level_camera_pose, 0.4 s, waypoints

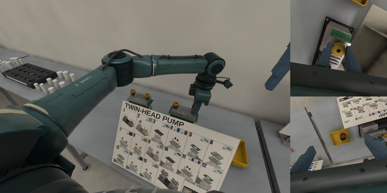R 294 133 170, 0 100 0, -88 0 48, 110. L 219 392 385, 0 100 0, -27 0 -96, 29. Base. Head 29 40. Camera 610, 0 64 77, 100 0 0
R574533292500600500412500548110 L555598346500600500473500404029 B500500500 E500500

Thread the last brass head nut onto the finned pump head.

R574533293 L555598346499600500408499462001
